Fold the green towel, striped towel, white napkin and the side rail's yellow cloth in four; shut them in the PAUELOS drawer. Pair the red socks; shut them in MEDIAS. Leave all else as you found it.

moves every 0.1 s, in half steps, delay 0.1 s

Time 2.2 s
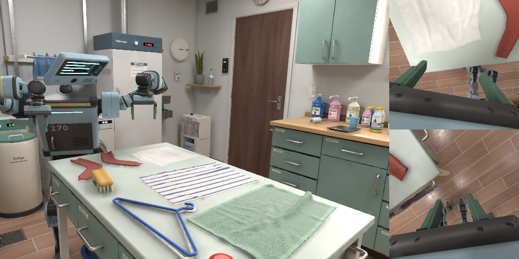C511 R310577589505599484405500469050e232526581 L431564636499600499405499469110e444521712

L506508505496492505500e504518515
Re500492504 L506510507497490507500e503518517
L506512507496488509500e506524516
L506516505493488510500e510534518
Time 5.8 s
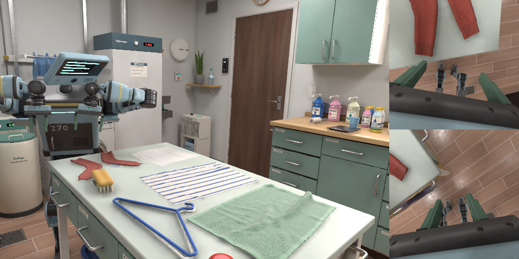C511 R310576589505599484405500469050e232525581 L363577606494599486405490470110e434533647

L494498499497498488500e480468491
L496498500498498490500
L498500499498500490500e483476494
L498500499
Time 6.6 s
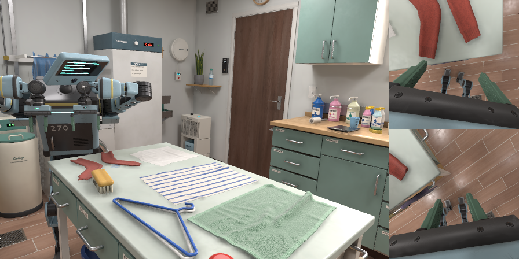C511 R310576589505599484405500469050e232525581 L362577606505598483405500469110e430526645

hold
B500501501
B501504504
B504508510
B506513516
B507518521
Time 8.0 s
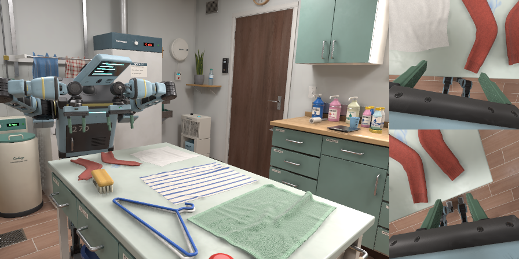C511 R363576594509599486415500448050e294525568 L410577622509598485414500448110e470526678

B514537544
B514535542
B513534539
B512532537
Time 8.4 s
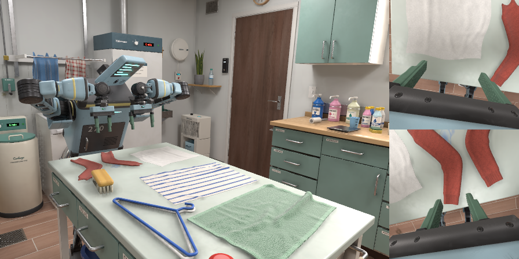C511 R390576601510599487421500438050e320525567 L433577635510599486421500439110e484526694

B511528534
B509524530
B508521524
B507516519
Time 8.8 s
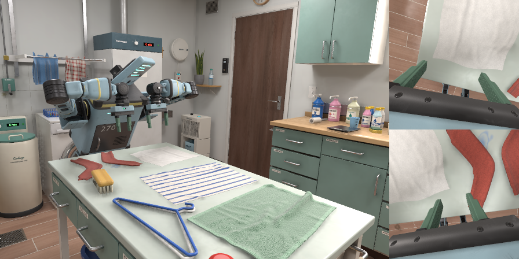C511 R415577611512599488429500430050e350525570 L454577649512599487428500430110e498526716

B505512514
B502507508
hold
hold
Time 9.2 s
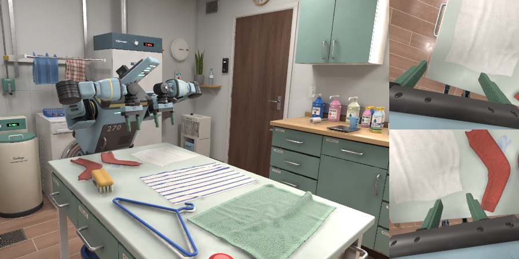C511 R422577614512599488431500427050e357525571 L460577654512599488431500428110e501526721

hold
hold
hold
hold
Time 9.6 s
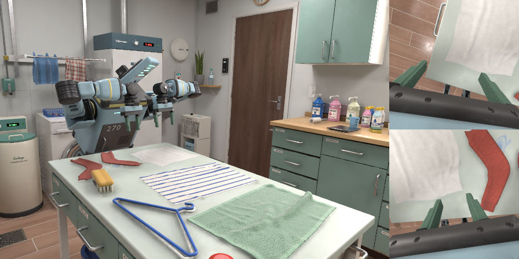C511 R422576614512599488431500427050e357525571 L460577654512599488431500428110e501526721

hold
R502518501497500497500 L498518499497500497460
R503540503493500492500 L497540497493500492460
R504562506488500488500 L498562495488500488460
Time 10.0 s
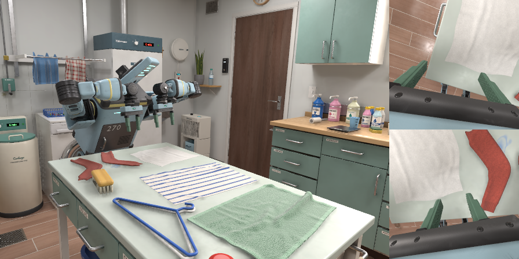C511 R422579615514598487431500428050e358526570 L459579654514598486431500428094e501528720

R504578506485500484500 L496576494485500484463
R504586506483500484500e528530497 L495584496483502484500
R504584506483500484500e533530500 L494584495483502484500
R504568506487500485500e531526503 L495568496486500487500
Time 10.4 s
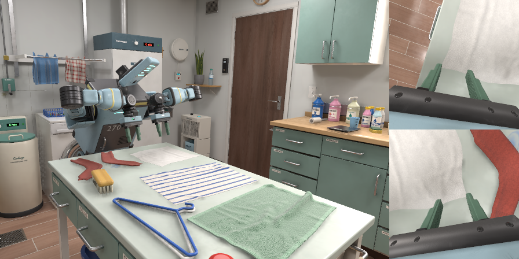C511 R423596616525594476431500428050e364532570 L459596653525594476431500428050e502535715

R502548505492500490500 L497546497491500491500
R501524503 L498524499495500496500
hold
hold
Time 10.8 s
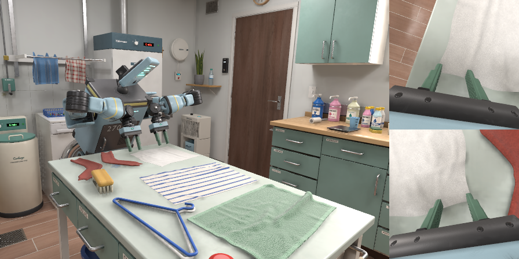C511 R423605617530591471431500428050e367535570 L458605652530591471431500428050e502539712

hold
R500502500 L500500500
R500504500498500499500 L500504500
R500506500 L500506500
R500506500 L500508500e497496497
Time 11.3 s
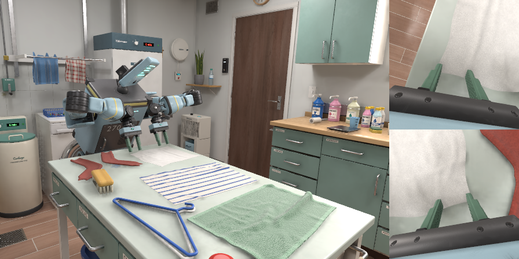C511 R423605617531591471431500428050e367536570 L458605652530591471431500428050e502539712

R500506500 L500508500e497496497
R500508500 L500506500
R500508500 L500506500
R500506500 L500506500
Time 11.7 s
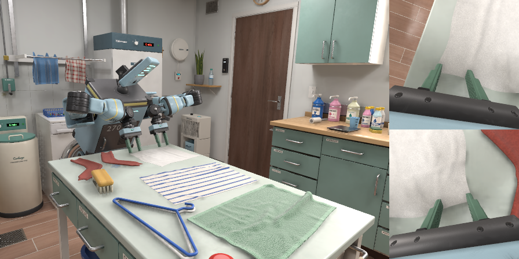C511 R423607617531591470431500428050e368537570 L458607652530591471431500428050e502539712

R500506500 L500506500
R500506500 L500506500
R500506500 L500508500
R500500500 L500498500
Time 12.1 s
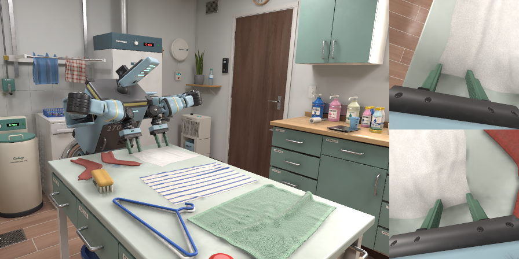C511 R423608617531590470431500428050e368537570 L458608652530591471431500428050e502540711

hold
hold
hold
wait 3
R500502500 L500504500
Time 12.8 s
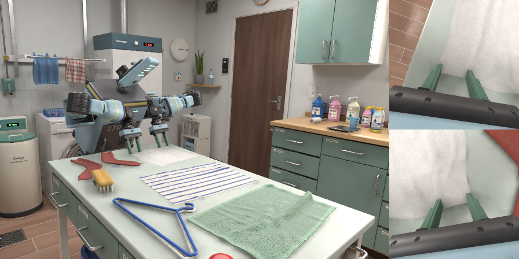C511 R423608617531591471431500428050e368537570 L458608652530591471431500428050e502540711

R500506500 L500506500
L500506500
R500508500 L502506501
hold
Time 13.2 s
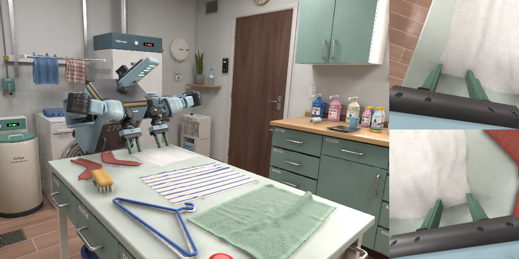C511 R423608617531590470431500428050e368538570 L458608652530591471431500428050e502540711

R500506500501500503493 L501506498501500498493
R502506501
R502506501499500502493 L499508497501500498490
R504506502 L499506497502500501495
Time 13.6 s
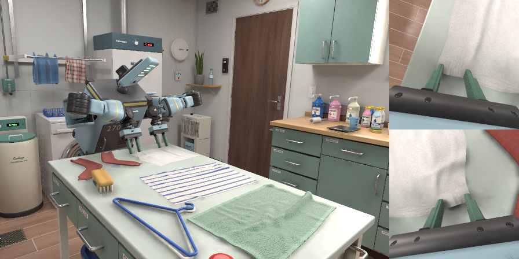C511 R424608617531591471431500428038e368538570 L457608652531590470431500428037e502540711

R502506501500502500495 L498506499502500501497
R504506502 L499506497
R502506501499500502495 L499506497503500499490
R504506502 L499506497
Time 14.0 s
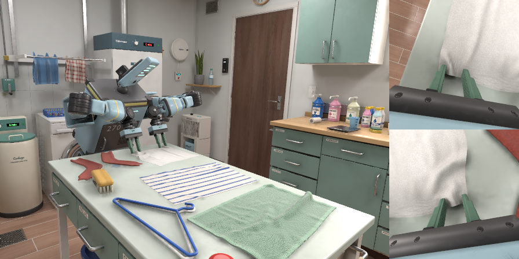C511 R424608618531590470431500428029e370538571 L457608651530590470431499428028e502540710

R502506501501500503494 L499506497503500499495
R502506501 L497506497500500500500
R502506501500500500495 L499506497500500500494
R503506503 L499506497
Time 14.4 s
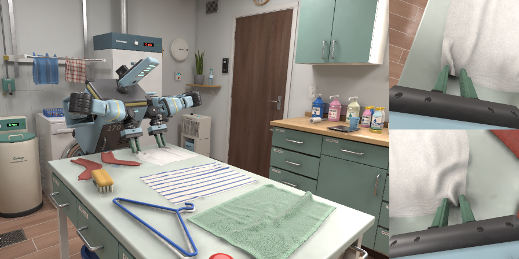C511 R425608619531590471431501428018e371538571 L456608651530590470430499428017e502540709

R503506503499500502494 L499506497503500499495
R504506502 L497506497
R504506502501500503494 L497506497502500501494
R505506504502500501494 L496506494500500500494
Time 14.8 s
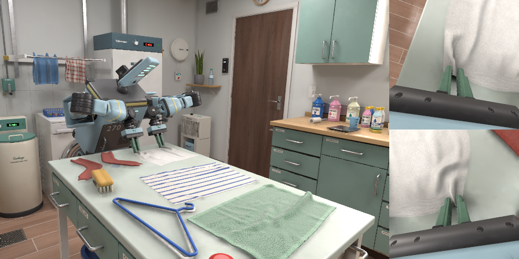C511 R426608619531590470431500428005e372538572 L455608650531590470430500428006e501540708

R505506504500500500500 L496506494
R504506502500500500495
R502506501
L499506497501500503490
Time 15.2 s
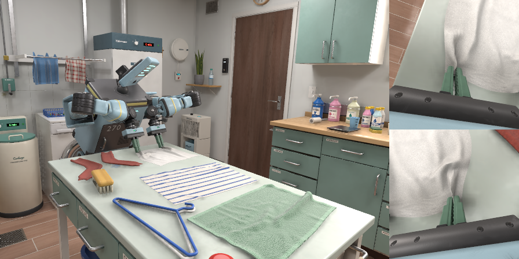C511 R426608620531590470431500428002e373538572 L455608649531590470431500428005e501540706

hold
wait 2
L500504500
R501496498501500503500 L501494498
R503482499 L502480496502500501500
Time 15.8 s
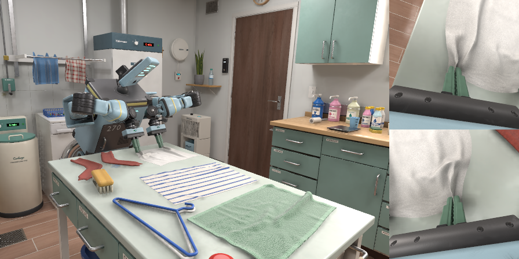C511 R426607620530591471431500428002e373538572 L455608649530591471431500428002e501540706

R507464494503500503500 L507462494504500502500
R510454492 L510452492503500503500
R515452487503500503500 L515448487503500503500
R518452484505500504500 L516450483505500504500
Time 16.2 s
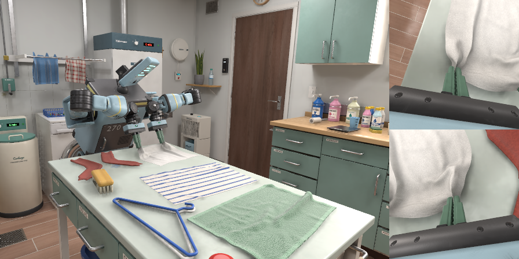C511 R429598618528592472431500428002e370533572 L457598647529592473430500428002e501536709

R523454480506500505500 L520456481506500507500e496474514
R524458476508502506500 L525460479507500508500e497480512
R528464473507502508500 L530462474506500507500
R530468472506500507500 L530468472507500508500
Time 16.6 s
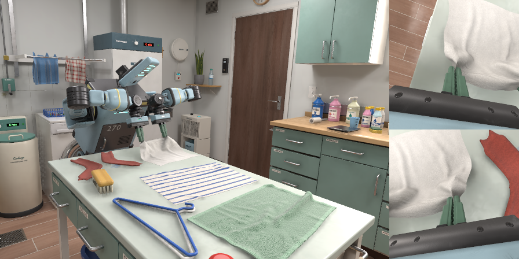C511 R434589613523594477430500428002e367530572 L462589642524594477430500428002e500532712

R536472470507500508500e503492503 L534472469507500508500
R534476469507500508500e506494505 L534476469507500508500
R535478468507500508500e511498505 L535480468509500509500
R537482467509500509500e515504505 L536482466509500509500
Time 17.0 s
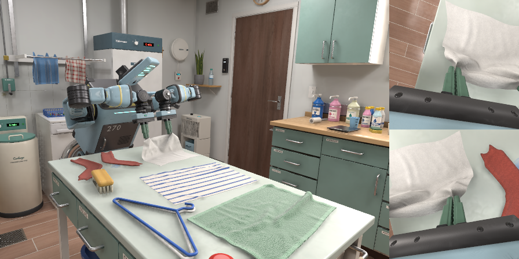C511 R441584606518597483430500428002e369529573 L470583636517597483430500428002e500531711

R537486467509500509500e523506508 L536486466509500509500
R537492467509500509500e524506509 L537492467509500509500
R540494466509500509500 L538496465509500509500
R540500466509500509500 L538500465509500509500
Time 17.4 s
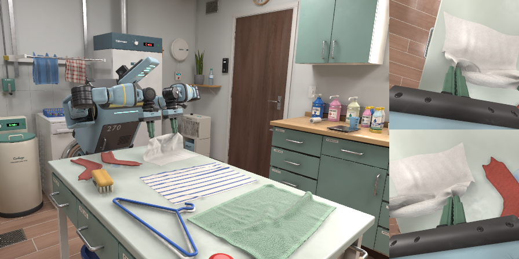C511 R450581599510599490430500428002e374531575 L478581628510599490430500428002e498532705

R538504465507500508500 L538504465509500509500
R538508465507500508500 L538506465507500508500
R538508465508500510500 L538508465509500509500
R538510465508500510500 L538510465509500509500
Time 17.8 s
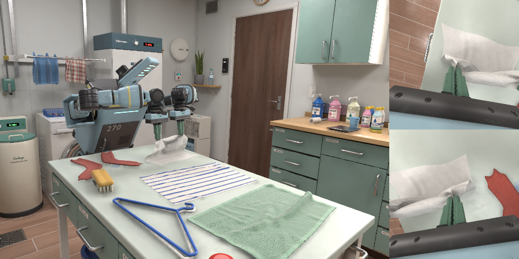C511 R458583591503600497431500428002e382534578 L486582620503600497430500428002e495536698

R537516467507502508500 L536516466509500509500
R537522468507502508500 L533520467507500508500
R533528471507500508500 L531528470506500507500
R530534474506500507500 L530534474506500505500
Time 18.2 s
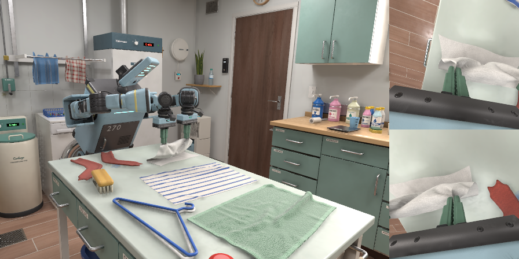C511 R465586585497600503430500428002e389538582 L493586614497600502430500429002e492539690

R526540477505500504500 L526540477506500505500
R521546479505500504500 L521544479506500505500
R516548483505500504500 L518548484505500504500
R514550489503500503500 L514550489503500503500
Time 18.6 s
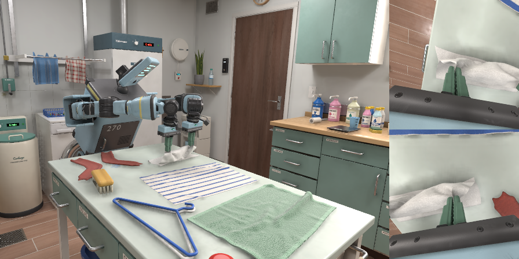C511 R470597580492599508430500428002e399546590 L499597609492599508430500429002e484546679

R508542493 L510542493
R504530495502500501500 L504530495502500501500
R501516498 L501514498
L498506499
